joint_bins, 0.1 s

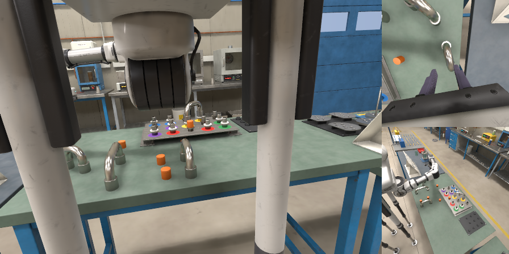R joints 3 103 -94 83 -76 88 67, 691 364 139, -1 -1 -100, -21 98 -1, 41. Torso joints 672. Base. Camera -145 8 313, 95 -14 -29, -17 -98 -6

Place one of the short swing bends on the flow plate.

126 127 127 127 128 128 128 94 128 128 128 128
